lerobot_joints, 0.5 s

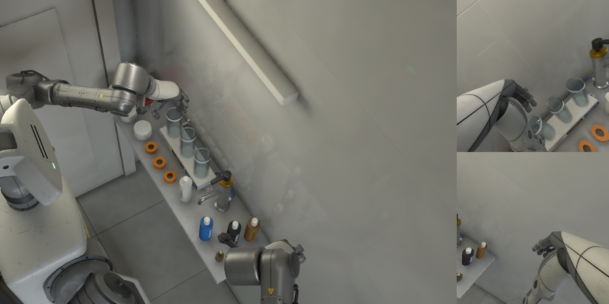R joints 34 85 -23 133 -115 77 -123, 473 -303 355, 0 0 -100, 100 0 0, 104, tips 9 -10 133, 25 112 135, 7 113 135, -11 113 131. L joints 11 47 -24 136 27 -85 41, 519 280 217, 0 0 -100, -99 16 0, 56, tips 12 -13 134, 26 -88 136, 7 -83 135, -11 -43 71. Torso joints 876. Base. Camera 81 -546 1600, 33 39 -86, 85 -53 8
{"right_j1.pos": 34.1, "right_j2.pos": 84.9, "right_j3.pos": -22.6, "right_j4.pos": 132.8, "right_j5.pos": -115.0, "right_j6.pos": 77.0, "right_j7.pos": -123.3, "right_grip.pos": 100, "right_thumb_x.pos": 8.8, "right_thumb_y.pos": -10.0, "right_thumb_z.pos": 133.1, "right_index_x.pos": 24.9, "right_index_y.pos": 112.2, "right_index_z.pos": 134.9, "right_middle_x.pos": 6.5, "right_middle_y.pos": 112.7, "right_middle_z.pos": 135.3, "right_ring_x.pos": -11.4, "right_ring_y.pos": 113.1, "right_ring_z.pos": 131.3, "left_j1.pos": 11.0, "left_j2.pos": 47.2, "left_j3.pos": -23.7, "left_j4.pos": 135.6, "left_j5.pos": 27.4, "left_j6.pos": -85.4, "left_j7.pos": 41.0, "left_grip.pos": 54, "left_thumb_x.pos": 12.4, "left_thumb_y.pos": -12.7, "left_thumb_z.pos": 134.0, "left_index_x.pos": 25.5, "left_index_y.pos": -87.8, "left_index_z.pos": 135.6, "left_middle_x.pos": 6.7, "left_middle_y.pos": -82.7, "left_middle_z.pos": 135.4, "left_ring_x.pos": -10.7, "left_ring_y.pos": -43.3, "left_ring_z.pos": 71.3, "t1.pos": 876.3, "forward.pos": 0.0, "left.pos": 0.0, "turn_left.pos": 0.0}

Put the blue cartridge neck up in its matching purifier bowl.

{"right_j1.pos": 34.0, "right_j2.pos": 84.9, "right_j3.pos": -22.6, "right_j4.pos": 132.9, "right_j5.pos": -115.0, "right_j6.pos": 76.9, "right_j7.pos": -123.3, "right_grip.pos": 100, "right_thumb_x.pos": 8.8, "right_thumb_y.pos": -9.9, "right_thumb_z.pos": 133.1, "right_index_x.pos": 24.9, "right_index_y.pos": 112.2, "right_index_z.pos": 134.9, "right_middle_x.pos": 6.5, "right_middle_y.pos": 112.7, "right_middle_z.pos": 135.4, "right_ring_x.pos": -11.4, "right_ring_y.pos": 113.1, "right_ring_z.pos": 131.4, "left_j1.pos": 22.7, "left_j2.pos": 40.7, "left_j3.pos": -36.6, "left_j4.pos": 141.3, "left_j5.pos": 26.8, "left_j6.pos": -94.6, "left_j7.pos": 44.4, "left_grip.pos": 35, "left_thumb_x.pos": 13.9, "left_thumb_y.pos": -24.3, "left_thumb_z.pos": 134.0, "left_index_x.pos": 25.5, "left_index_y.pos": -77.4, "left_index_z.pos": 135.6, "left_middle_x.pos": 6.7, "left_middle_y.pos": -76.9, "left_middle_z.pos": 135.4, "left_ring_x.pos": -10.7, "left_ring_y.pos": -43.6, "left_ring_z.pos": 71.4, "t1.pos": 876.5, "forward.pos": 0.0, "left.pos": -0.2, "turn_left.pos": 0.0}
